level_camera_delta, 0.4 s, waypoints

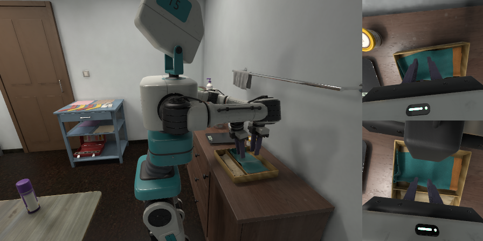R 333 527 854, 22 97 4, 18 0 -98, 31. L 420 526 878, -1 100 0, 19 0 -98, 32. Base. Camera 588, -1 35 94, 100 2 0

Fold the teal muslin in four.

R501500503499498500503 L500500498500498499500
